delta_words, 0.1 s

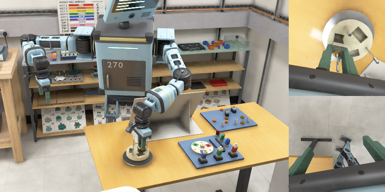R -548 849 1652, -1 100 0, -55 -1 84, 110. L 8 974 1365, 0 100 0, -48 0 88, 21. Base. Camera 1074, 1 45 89, 100 -2 0

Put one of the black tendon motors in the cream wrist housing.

R right 0 L left 2 down 4 close 9
